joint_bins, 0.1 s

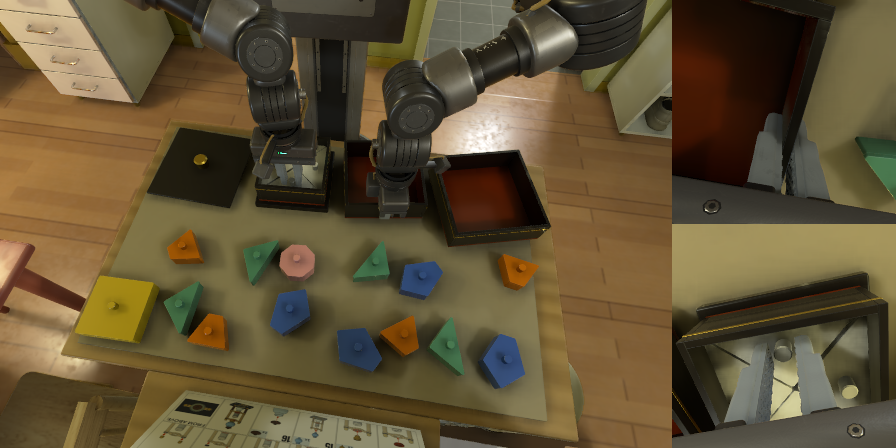R joints 115 3 -118 107 -56 15 12, 467 -34 78, 2 3 -100, 1 -100 -3, 18. L joints 107 20 -117 106 -65 9 89, 506 159 42, 0 -1 -100, 100 9 0, 5. Torso joints 641. Base. Camera 884 85 696, -46 -3 -89, -8 100 1

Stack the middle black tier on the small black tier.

132 129 130 128 126 132 128 43 131 128 130 130 126 131 129 1 128 128 128 128
